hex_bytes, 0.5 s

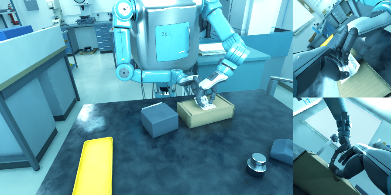R 219 387 692, 27 53 -80, 17 -85 -50, 25, tips 15 24 124, 21 63 125, 4 64 126. L 225 402 654, 0 100 -1, 96 0 28, 26, tips 13 -26 124, 21 -67 125, 4 -67 125. Base. Camera 477, -4 48 88, 100 8 0

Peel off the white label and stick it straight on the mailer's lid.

80877873E800800800CCC80C8448068008008008008008008028058037FA7F1806B5B8068037F480080F801800800800800800800
